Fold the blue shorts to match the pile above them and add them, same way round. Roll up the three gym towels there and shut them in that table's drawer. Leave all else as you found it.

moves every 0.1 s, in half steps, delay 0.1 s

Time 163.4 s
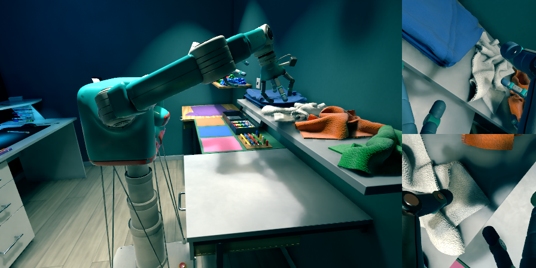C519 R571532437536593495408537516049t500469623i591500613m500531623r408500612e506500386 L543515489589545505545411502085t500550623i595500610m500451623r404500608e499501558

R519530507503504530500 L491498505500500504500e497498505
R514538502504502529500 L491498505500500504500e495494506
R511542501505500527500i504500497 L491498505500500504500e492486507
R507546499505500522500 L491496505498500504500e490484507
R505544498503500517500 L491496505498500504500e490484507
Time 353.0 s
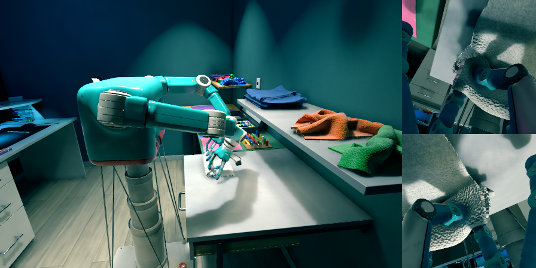C519 R510626480441581498424443469007t500488619i575500622m500508625r424500622e506552424 L508626532440580498578558476007t500514620i575500622m500494623r417500619e500534572

R515506500498500514500 L517506501500500518500
R504502500499500506500t500521486 L506502501
hold
hold
hold
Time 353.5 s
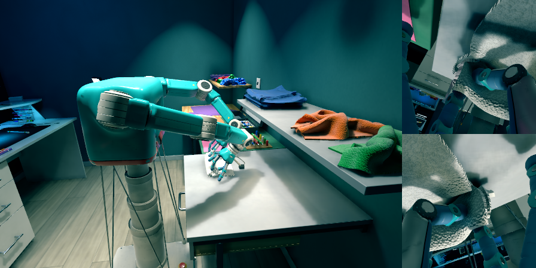C519 R513627480433575498430436469006t500489619i575500622m500508626r424500622e499559436 L511627532433574498572565475007t500513620i575500622m500493623r417500619e502541566

R505498498499502488500t500519488i502500499m500461462r499500500 L504498502500500487500t500480487i502500499m500533468r497500498
R511496496498502477500t500508495i509500495m500477480r491500496 L508498502500500476500t500490494i509500496m500518484r493500495
R511496496500500471500t500494502i514500492m500503495r484500490e538456452 L510496502500500471500t500504501i513500493m500494497r489500491
R510496498500500471500t500488504i515500491m500514498r485500490 L510498502501498470500t500510503i515500491m500484501
R512494497499502469500t500487504i513500491m500515498r488500491 L512496503502498468500t500510503i511500492m500483501
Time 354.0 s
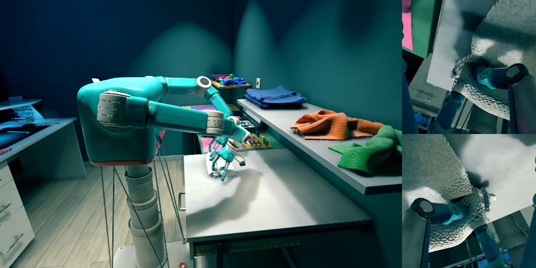C519 R515627479447584498420449469014t500485620i585500617m500512624r414500616e505553428 L513627532447585498582551475015t500517621i585500617m500489621r411500615e501536570

R514494498501500465500t500490503i508500493m500514499r492500494 L513492500501500465500t500508502i509500493m500485501e493454514
R513494500502500463500t500497501m500510499 L512494499502500463500t500503501m500490501r495500496
R511494501502500463500t500501500i502500498m500502500 L512494499502500463500t500499500i503500497m500498501
R511494501502500463500i503500497m500498501 L509492500501500465500i502500498m500503501r495500496
R509490500502500463500m500496501 L509490500501500465500i502500498
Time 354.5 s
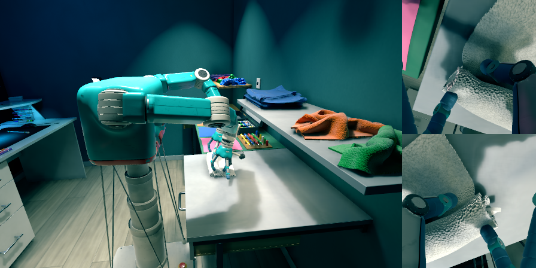C519 R520627479477597498407478470039t500475624i593500611m500527622r404500609e510541421 L518627532478597499595522476039t500524623i594500611m500472623r406500611e499525574

R509490500502500463500m500496501e504446506 L507490499502500463500m500504500r498500498e494472508
R507486499502500463500e499444513 L506486501502500463500m500503499e489482515
R500466500502500463500m500497500e495430515 L502466501502500463500i503500497m500503499
R492450498503500466500e489420519 L492450498501500465500i503500497r498500498
R475464497502500472500m500500499 L474462499502500472500m500501500
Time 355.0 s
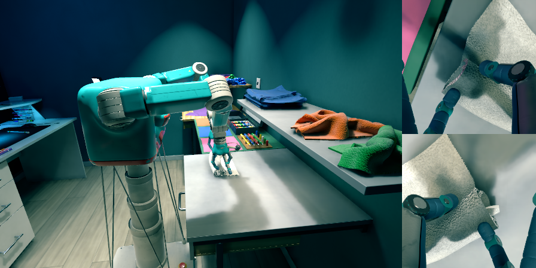C519 R522621479512599500406512469034t500476623i593500611m500523624r404500609e510525423 L521621532512599500596488476033t500524623i594500611m500477623r406500610e496516577

R459484498501500478500m500501500 L460486501501500478500i502500498m500499500
R453496500500502482500 L453498500500500480500
R458498500500502485500m500501500 L457498498501500483500
R473498501501500489500 L474496499501500489500i502500498
R491498500
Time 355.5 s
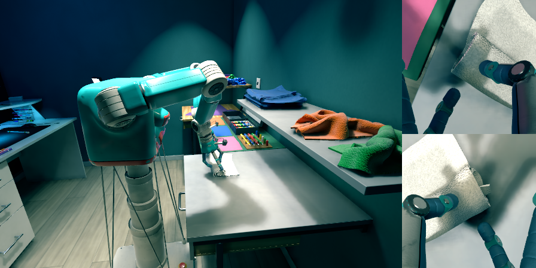C519 R513618479530595501409529470034t500476623i593500611m500523623r404500609e506514430 L511618532531595501593470476034t500523623i593500611m500477623r406500610e492517584

L500498500
Li502500498
Rt500496500m500504500 L498498499t500504500m500496500
R493500501500502496500t500494500m500506500 L498502499500502496500t500506500i502500498m500494500
R490504502500504491500e498510510 L498504499500504491500i502500498
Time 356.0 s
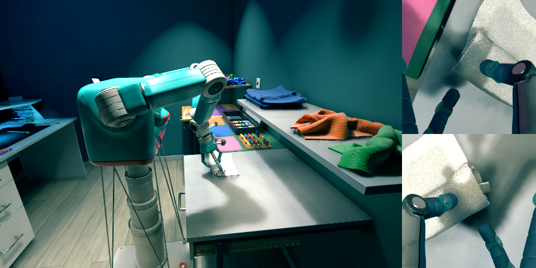C519 R512618479532595501410530470038t500474624i593500611m500525623r404500609e505514431 L511618532532595501592469476037t500526623i592500612m500475623r406500610e492518584

R490506502501504489500e500522509 L496506498501506489500i502500498
R492508503501504489500e501522507 L499506497501506489500i502500498
R496512503e501524507 L502512496
R502518501 L504518500500500500500
R507520499499500502500 L506520501i504500497
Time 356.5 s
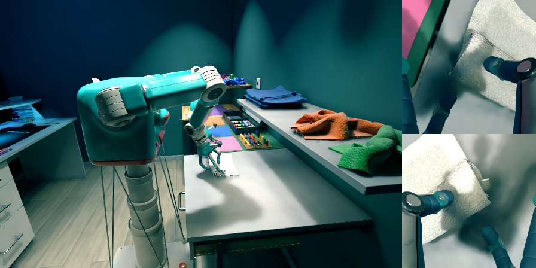C519 R511621480539592500411537473046t500470624i593500611m500529623r404500609e505518433 L511622532539592500589463472045t500529623i590500614m500471623r405500610e492522585

R507520499 L506520501501500503500
R506518501500500504500 L507518499500500504500
R506518501500500504500 L507518499i503500497
R507518499500500504500 L507518499500500504500i503500497e502516501
R507518499500500504500 L506516501500500504500i503500497e499520502
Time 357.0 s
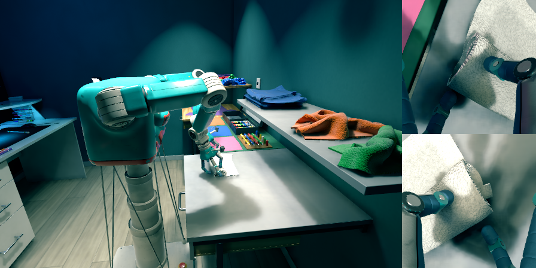C519 R513627480536593500410534472046t500470623i593500611m500529623r404500609e506524433 L513628532536593500590466472046t500529623i593500611m500471623r405500610e493526583

L504510502e498514504
hold
R500500500
Lt500501500
hold
Rt500505500i503500497m500495500 Lt500496500m500505500r499500499
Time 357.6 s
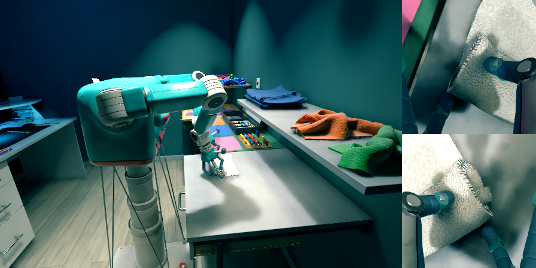C519 R514629480534594500410533472045t500471623i593500611m500529623r404500609e506526433 L514630532534594500590467473046t500529623i593500612m500471623r405500610e493529584

hold
Rt500505500m500495500 Lt500496500m500505500
Rt500505500m500495500 L498498499t500495500m500505500
Rt500506500m500495500 Lt500495500m500505500
Rt500506500m500495500 L498500499t500495500m500505500
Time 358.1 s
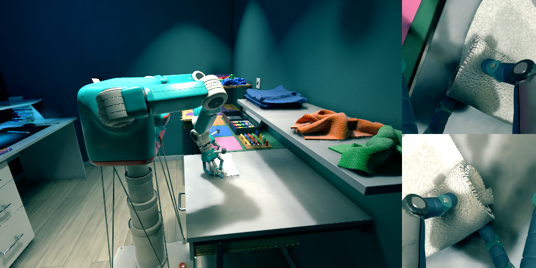C519 R515629480535594500410533472035t500475624i593500611m500523623r404500609e506526433 L514629532534594500590467473035t500525623i593500611m500477623r405500610e493529584

Rt500501499m500495500 Lt500494500m500505500
Rm500495500 Lt500494500m500505500
R496502498m500495500 Lt500497499m500506500
Rm500494500 L499502502t500499499m500506500
Rt500501500m500494500 Lm500506500
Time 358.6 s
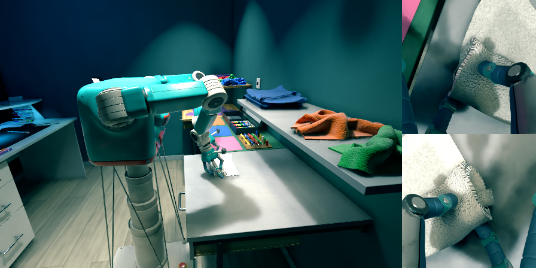C519 R514630480535594500410533472029t500475623i593500611m500517624r404500609e506526433 L514629531535594500590467473026t500522624i593500611m500483624r405500610e493529584

Rm500494500 Lm500507499
Rt500501500m500493499 Lm500507499
Rm500493499 Lm500507499
R500502500m500493499 Lm500507499
Rm500493499 L500502500m500507499
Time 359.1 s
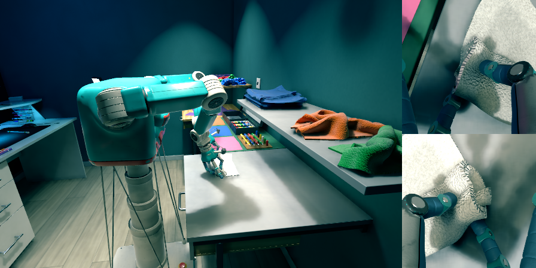C519 R514630480534594500410533472023t500474624i593500611m500510624r404500609e506526433 L514630532534594500590467472021t500524624i593500611m500489624r405500610e493529584

R498500499m500492500 Lm500508499
Rm500491501 Lt500491496i503500498m500512493
Rm500490499 Lt500478490i501500500m500527480r501500501
R503502499t500514495i502500498m500480486r501500501 Lt500469482i497500502m500536465r504500503
Rt500525488i499500500m500467470r503500503 Lt500468480i494500505m500535465r506500505
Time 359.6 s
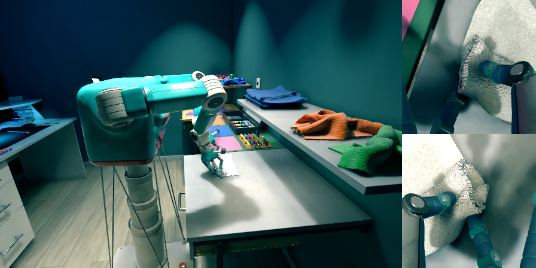C519 R514629480534594500410533472018t500473624i593500611m500504627r404500609e506526433 L514630531535594500590467472011t500522623i594500610m500497621r406500611e493529584

R500500500t500533480i497500502m500462456r506500505 Li494500505m500532468
Rt500531481i496500503m500464460r507500505 Li496500503r505500504
Rt500529482i497500502m500465461r506500504 Li497500502r506500504
R496502498t500528483i498500501m500465462r505500504
Rr506500504 Li498500501r504500503
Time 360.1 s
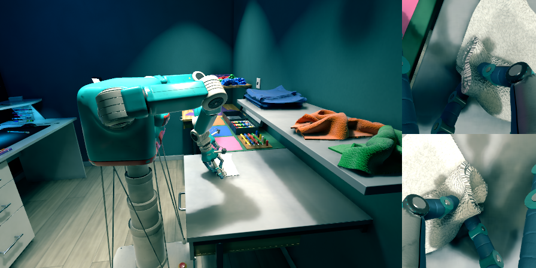C519 R515630480535594500410533473009t500477622i585500618m500500623r412500615e506526433 L515630531535594500590466472008t500520623i586500617m500499620r412500615e493529584

Ri501500499 Li498500501r505500503
Rr505500503 Li497500502
Rr505500503 Li496500502r503500502
R499502497r505500503 Lr504500503
Li498500501
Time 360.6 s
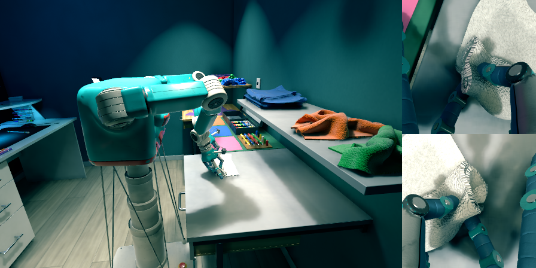C519 R515630480535594500410533473009t500477622i581500620m500500623r418500619e506526433 L515630531535594500590467472008t500520623i581500619m500499620r415500617e493529584

Li497500501r502500501
L498504504r501500500
Li497500501
Li497500501
Lr498500499
hold
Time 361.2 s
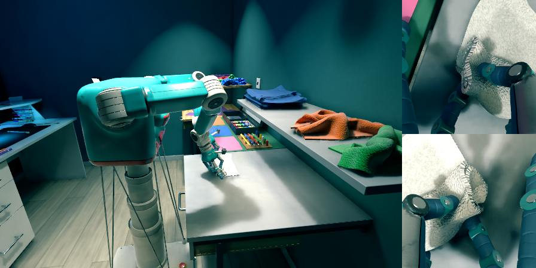C519 R515630480535594500410533473009t500477622i581500620m500500623r420500620e506526433 L515630531535594499590466472008t500520623i576500621m500499620r418500619e493529584

R486500498498500504500 L483502503500498504500
R461498497499498506500 L461500504501498507500
R444496498499498511500 L443498504502498510500
R439494498499498511500 L437496503501498512500e496502503
R440494496498498510500 L436494501501498512500e499498502
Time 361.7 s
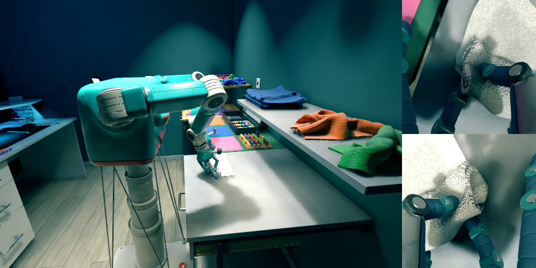C519 R507629480530595500408529472009t500478622i581500620m500500623r421500621e506526433 L506629532530595500592471473008t500520623i575500622m500499620r415500618e492530585

R440494496498498510500 L437494502501498512500
R455494497500498515500 L454494503501498516500
R483490499499500522500 L483490503501498521500
R503488499500500524500 L504488502500498524500
R509488500499500526500 L510488502499500526500
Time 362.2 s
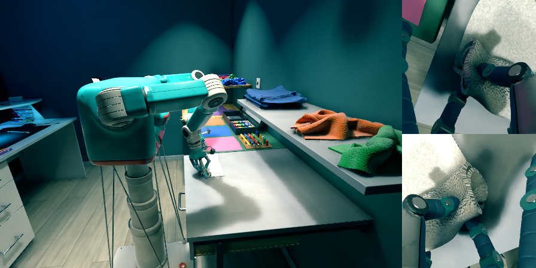C519 R497627480516599500406515471009t500478621i581500620m500500623r421500621e507525432 L496628532516599501595485474008t500520623i575500622m500498621r415500618e492528586

R512488499498500528500m500464461 L513488501501500527500
R516488499499500530500 L515488500501500531500e515462472
R519490498499500535500 L520488500500500533500m500532467e514476469
R521490499499500535500 L522490501500498533500e510490483
R521492499498500532500t500525485 L522492501498498532500e509510485
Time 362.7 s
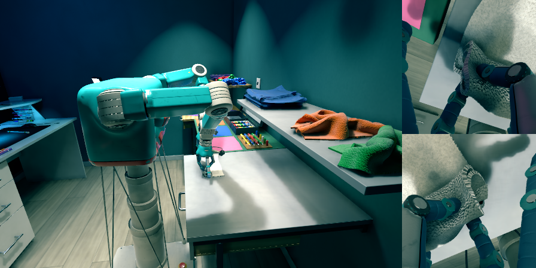C519 R500625480487599500405488471008t500480621i581500620m500501624r421500621e510530422 L499625532487599501596513474008t500519622i575500622m500498621r415500618e495519580

R521496499499500530500m500463460 L520496500499500530500
R521498499499500530500e498544495 L520498500499500530500t500473482
R522496499499500530500e494538504 L522498501499500530500
R520502500498500528500 L519502502500500529500
R521504499499500526500 L517504501501500527500
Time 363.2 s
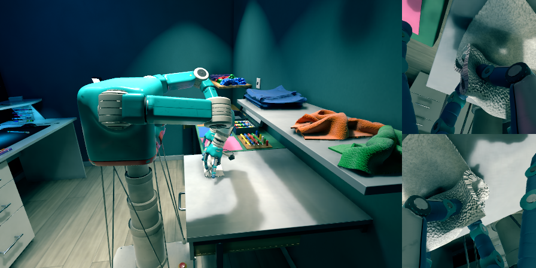C519 R505624480459591499413461471007t500482620i581500620m500502624r421500621e511541418 L504625532459591500588540474008t500519622i575500622m500497621r415500618e497524576

R522504499499498526500 L520504500500500524500
R520506500499498526500 L520508500500500524500
R520508500498500523500 L519508502500500524500m500533466
R521510499499500522500 L519508502501500522500
R519510498500500520500m500461459 L519510502501500521500
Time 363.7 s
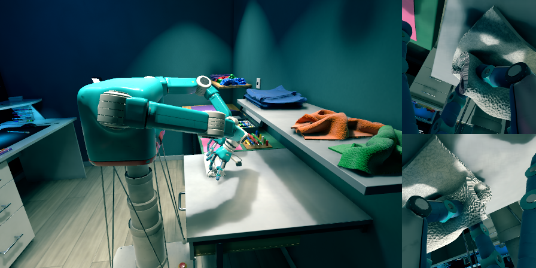C519 R511626480438579498425441471007t500483620i581500620m500503625r421500621e506553425 L510626532438579499576559474008t500518622i575500622m500497622r415500618e501535570

R512504499t500521487 L513506501500500513500
R504502497499500502500
hold
hold
R508500497498500486500i502500499 L504496502501500487500t500474483
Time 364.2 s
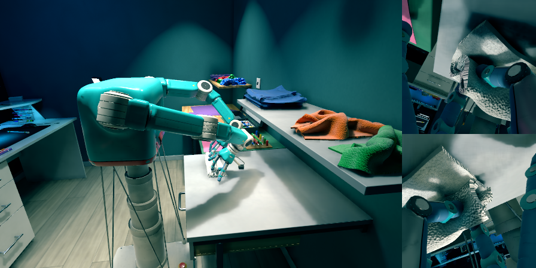C519 R512627480433574499430435470007t500484619i581500620m500504625r421500621e500559434 L512627532432573499571565474008t500518622i575500622m500497622r415500618e502542565

R512498497498502475500t500516492i506500496m500470471r496500498 L510494502501500474500t500479488i505500498m500525477r497500498
R513496495499502469500t500504499i511500492m500495490r491500494 L512492503501500470500t500493497i511500494m500502494r496500497
R513496495499502469500t500494503i514500489m500517498r485500489e528454460 L510492502501500470500t500504501i515500491m500482501r491500493
R515496496498502466500t500491503i513500490m500520498e522450471 L512492503500500467500t500507502m500479502r493500494
R517496497500500462500t500491503m500518499r490500493 L514492502500500462500t500507501i510500493m500480502r493500495
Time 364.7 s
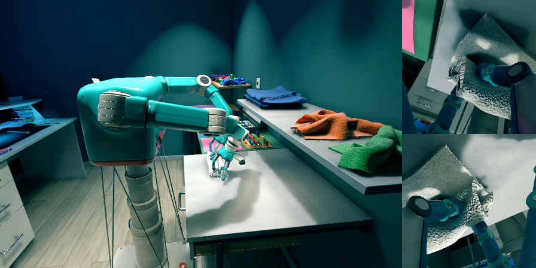C519 R516627479451587499417453472020t500480622i589500615m500514623r411500614e507551425 L515627532451587500584548474021t500521623i587500615m500487622r411500615e501534570

R513494500503500461500m500514499 L513492500501500461500i507500495m500485501
R513494500502500463500t500499500m500510499 L512494497502500463500t500501500i505500496m500495500
R512492499502500463500t500501500i501500499m500506500 L512492499501500465500t500499500m500501500r496500496
R511490501500500462500m500502501r499500499e504448502 L511490501500500462500m500504500
R509490500500500462500t500501500m500499501e500448509 L507490499500500462500i501500499
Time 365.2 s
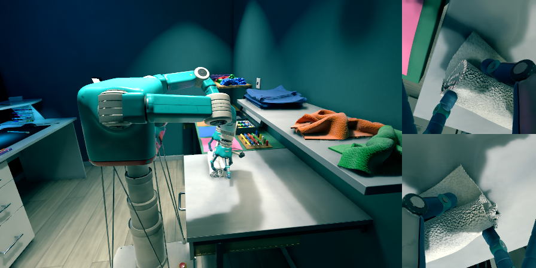C519 R521626479485599499405485471044t500474623i596500608m500532622r405500610e511538420 L520626533484599501595516474040t500525623i595500610m500472623r406500610e499523574

R506486501502500463500m500497501e499448517 L505486498499500464500i502500498e493472506
R503466499501500465500m500496501e494432517 L503466499501500465500e482474525
R495442497501500465500m500495501e488414516 L496442500501500465500e474464532
R473424483500500467500m500495500e482400509 L472424503500500467500e465452537
R453416469500500471500e477396502 L450416503501500470500e456452541
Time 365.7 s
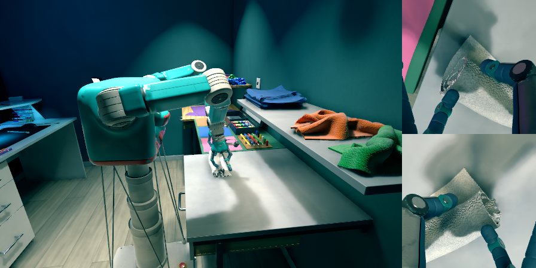C519 R522617479519598500406518471039t500475623i596500608m500528624r405500610e509520423 L521617533518598501595483474037t500525623i595500610m500475623r404500608e494513579

R444414463502502472500 L443414504500498471500e451458543
R445422466500502476500 L447420504500498476500
R466450478500500485500 L467450504500500485500
R488482492 L488482501
hold
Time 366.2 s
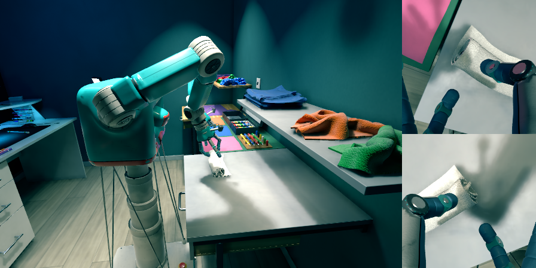C519 R511599471539592501412537471037t500475623i596500608m500525623r405500610e503496423 L509599534538592501589463474037t500525623i595500610m500475623r404500608e483503589

hold
hold
hold
hold
R497500501 L497500501
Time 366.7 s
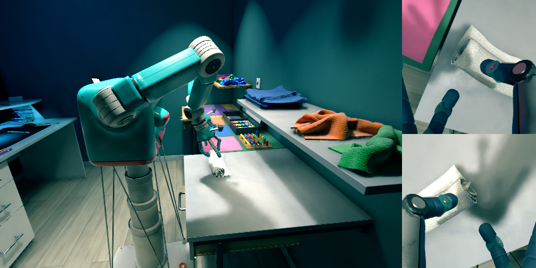C519 R511599471538592501412537471037t500475623i596500608m500525623r405500610e502496423 L510599534538593501590464474037t500525623i595500610m500475623r404500608e483503589

hold
hold
L498496499
hold
B499500502
B497500509
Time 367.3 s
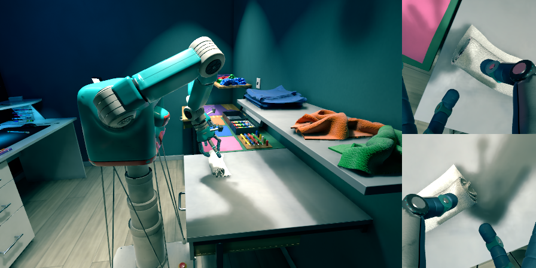C519 R511599471538592501412537471037t500475623i596500608m500525623r405500610e502497424 L509599534537593501590464474037t500525623i595500610m500475623r404500608e483503589

B494500520
B491500531
R496496500498500499500 B488501540
L497498501 B485502549
R499498502 B482503559
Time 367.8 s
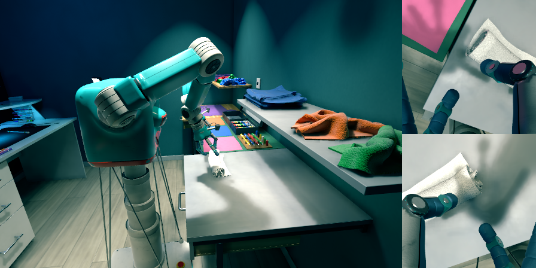C519 R506599477538592503414537465037t500475623i596500608m500525623r405500610e502497429 L500599539537593504591464481037t500525623i595500610m500475623r404500608e470503592

L497498501 B480504570
B478505581
L499498502 B477506591
L499498502 B476507601
R499498502 B476509606
